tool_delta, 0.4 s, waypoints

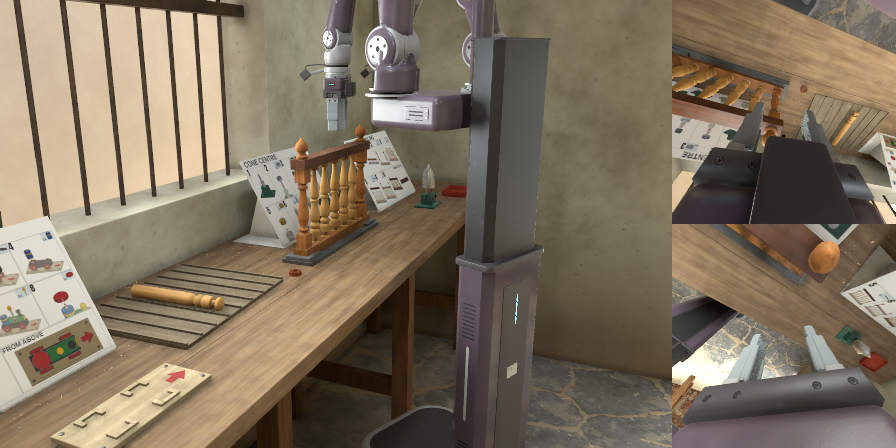R 180 165 2003, 1 100 0, -27 0 96, 56. L 2 164 1636, -1 100 -1, -31 -1 -95, 56. Base. Camera 1378, 0 26 97, 100 1 0

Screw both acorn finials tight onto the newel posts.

done
